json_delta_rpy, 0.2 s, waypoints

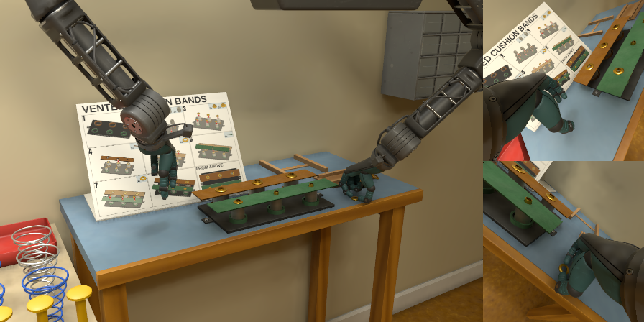R 136 -190 -5, 4 1 -100, 95 30 4, 10, tips 17 28 106, 18 63 107, 6 44 71, -10 41 63. L 111 332 110, -1 -1 -100, -94 34 0, 51, tips 15 -14 125, 24 -80 125, 7 -80 125, -10 -40 66. Base. Camera -888 511 500, 89 -32 -31, -34 -94 0

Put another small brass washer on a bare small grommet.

{"right": {"position": {"x": 1.0, "y": 2.9, "z": 33.7}, "rotation": {"roll": -0.3, "pitch": -0.5, "yaw": 0.1}, "grip": 0.09, "thumb": {"thumb_x": -0.1, "thumb_y": 0.1, "thumb_z": 0.1}, "index": {"index_x": 0.2, "index_y": -2.1, "index_z": 0.2}, "middle": {"middle_x": -0.1, "middle_y": 0.0, "middle_z": -0.2}, "ring": {"ring_x": 0.0, "ring_y": 0.0, "ring_z": -0.2}}, "left": {"position": {"x": 0.5, "y": -0.1, "z": 0.1}, "rotation": {"roll": -0.1, "pitch": -0.1, "yaw": 0.4}, "grip": 0.54, "thumb": {"thumb_x": 0.1, "thumb_y": 0.5, "thumb_z": 0.0}, "index": {"index_x": 0.0, "index_y": 0.2, "index_z": 0.0}, "middle": {"middle_x": 0.0, "middle_y": -0.1, "middle_z": 0.0}, "ring": {"ring_x": 0.0, "ring_y": 0.0, "ring_z": -0.6}}}
